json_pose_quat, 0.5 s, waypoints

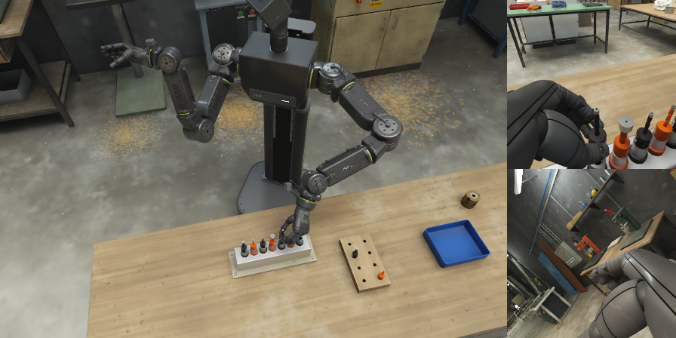R 389 -486 519, 75 -66 1, -66 -75 5, 81, tips 13 -10 103, 18 89 104, 3 90 105, -11 90 102, -24 88 86. L 649 202 154, 31 -55 -78, -86 -50 0, 12, tips 13 -28 105, 20 -53 105, 5 -53 105, -9 -35 47, -18 -35 42. Base. Camera 1183 329 1209, -57 -23 -79, -33 94 -4
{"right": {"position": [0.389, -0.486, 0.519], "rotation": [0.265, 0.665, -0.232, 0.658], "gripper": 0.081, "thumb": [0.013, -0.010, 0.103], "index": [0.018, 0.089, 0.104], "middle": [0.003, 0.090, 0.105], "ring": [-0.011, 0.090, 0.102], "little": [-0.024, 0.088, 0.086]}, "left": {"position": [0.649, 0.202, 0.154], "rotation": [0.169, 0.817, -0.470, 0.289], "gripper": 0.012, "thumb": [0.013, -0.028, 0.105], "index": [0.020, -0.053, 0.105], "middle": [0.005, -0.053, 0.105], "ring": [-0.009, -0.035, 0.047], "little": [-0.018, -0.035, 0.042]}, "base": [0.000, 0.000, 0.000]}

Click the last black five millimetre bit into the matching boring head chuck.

{"right": {"rotation": [0.264, 0.666, -0.232, 0.658]}, "left": {"position": [0.648, 0.202, 0.135], "rotation": [0.159, 0.820, -0.473, 0.281], "gripper": 0.000, "thumb": [0.014, -0.042, 0.100], "index": [0.019, -0.046, 0.103], "middle": [0.005, -0.045, 0.101]}}
